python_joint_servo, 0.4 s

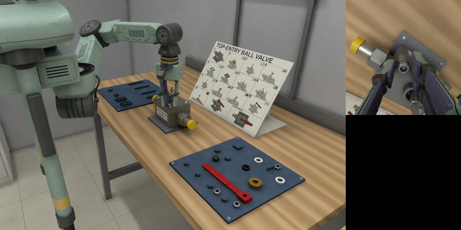R joints -66 111 66 130 60 94 76, 549 -32 113, 1 0 -100, -57 82 0, 26. Torso joints 587. Base. Camera 73 -834 534, 46 76 -46, 85 -52 0
arm.servo_j([-1.154, 1.932, 1.160, 2.262, 1.040, 1.634, 1.333])
arm.gripper.move(0.026)
torso.move(0.587)
base.move(0.000, 0.000, 0.000)

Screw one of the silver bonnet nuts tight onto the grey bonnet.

arm.servo_j([-1.149, 1.940, 1.167, 2.250, 1.035, 1.632, 0.448])
